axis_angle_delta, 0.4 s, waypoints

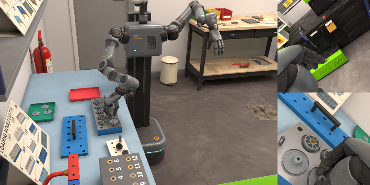R 667 -323 59, -2 1 -100, 11 -99 -1, 9, tips 17 32 124, 24 56 125, 6 58 124, -14 43 57. L 424 405 330, -1 0 -100, -100 -7 1, 96, tips 17 13 122, 29 -106 123, 6 -107 125, -18 -107 121. Base. Camera 2062 -456 928, -87 18 -46, 20 98 1

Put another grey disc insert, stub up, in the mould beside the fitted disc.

right position: 0.0 0.0 1.3; gripper: 1.8; thumb: 0.0 -0.6 0.0; index: 0.1 0.8 0.0; middle: 0.0 0.7 0.0; ring: 0.0 0.0 0.2
base: 0.0 0.0 0.0
